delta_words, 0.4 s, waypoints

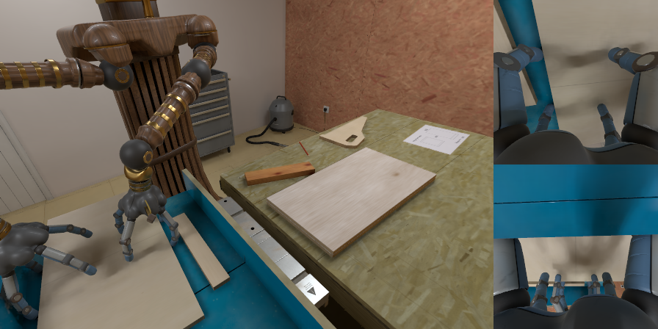R -554 569 438, 28 95 17, 19 -23 95, 195, tips 0 -111 178, 112 0 178, 0 109 179, -110 0 179. L -360 582 561, -14 99 -9, -21 -12 -97, 159, tips 0 90 179, 90 0 178, -1 -89 179, -89 0 179. Camera 629, -4 52 85, 100 7 0

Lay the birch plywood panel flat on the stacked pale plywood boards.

R right 23 down 5 away 16 tipright 1 close 3t500503501i495499502m500500500r500500500 L left 18 down 7 near 3 tipleft 1 open 1t500500500i500499501m502499500r499500500
